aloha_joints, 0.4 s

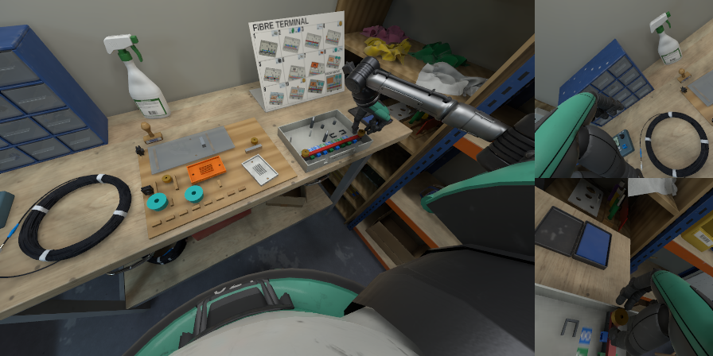R joints 57 66 -58 90 44 -105 115, 465 -495 955, 0 1 -100, -16 -99 -1, 33, tips 15 23 124, 24 70 125, 6 71 125, -10 41 64, -22 39 57. L joints 94 86 -41 117 89 -105 37, 362 378 1301, 0 -1 -100, -99 -16 0, 96, tips 15 12 123, 21 -106 124, 4 -106 125, -13 -107 122, -28 -104 102. Torso joints 319. Base. Head -18 52. Camera 95 -23 1364, 54 -19 -82, -30 -95 2
[1.633, 1.502, -0.713, 2.036, 1.552, -1.837, 0.639, 1.00, 0.015, 0.012, 0.123, 0.021, -0.106, 0.124, 0.004, -0.106, 0.125, -0.013, -0.107, 0.122, -0.028, -0.104, 0.102, 0.992, 1.156, -1.015, 1.577, 0.763, -1.839, 2.014, 0.34, 0.015, 0.023, 0.124, 0.024, 0.070, 0.125, 0.006, 0.071, 0.125, -0.010, 0.041, 0.064, -0.022, 0.039, 0.057, 0.319, 0.000, 0.000, 0.000, -0.307, 0.906]

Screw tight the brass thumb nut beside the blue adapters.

[1.633, 1.501, -0.714, 2.034, 1.551, -1.836, 0.638, 1.00, 0.015, 0.012, 0.123, 0.021, -0.106, 0.124, 0.004, -0.106, 0.125, -0.013, -0.107, 0.122, -0.028, -0.104, 0.102, 0.860, 1.484, -1.024, 1.846, 0.816, -1.207, 1.401, 0.34, 0.015, 0.022, 0.124, 0.024, 0.071, 0.125, 0.006, 0.071, 0.125, -0.010, 0.040, 0.066, -0.021, 0.039, 0.059, 0.319, 0.000, 0.000, 0.000, -0.307, 0.906]
